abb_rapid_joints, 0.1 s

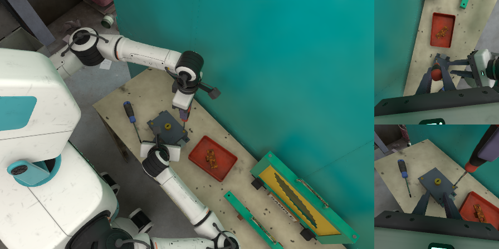R joints 51 41 -74 135 -148 77 50, 403 -36 81, 49 38 -79, 61 -79 0, 42. L joints 99 -2 -85 64 -84 98 -1, 489 -54 216, 0 0 -100, -93 -38 0, 28. Torso joints 341. Base. Camera 158 -332 1049, 33 26 -91, 69 -72 4
T_ROB_R: MoveAbsJ [50.7,40.5,-74.5,134.9,-147.7,76.6,49.8], vmax, fine, tool0;
T_ROB_R: g_MoveTo 42.3;
T_ROB_L: MoveAbsJ [98.5,-1.9,-85.3,64.4,-84.0,97.9,-0.8], vmax, fine, tool0;
T_ROB_L: g_MoveTo 27.5;
Set_torso [341.1];
Set_base [0.0,0.0,0.0];

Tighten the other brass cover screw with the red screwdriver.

T_ROB_R: MoveAbsJ [50.7,40.5,-74.4,134.9,-147.6,76.7,49.8], vmax, fine, tool0;
T_ROB_L: MoveAbsJ [99.4,-1.6,-86.7,65.1,-82.9,96.7,26.8], vmax, fine, tool0;
T_ROB_L: g_MoveTo 0.1;
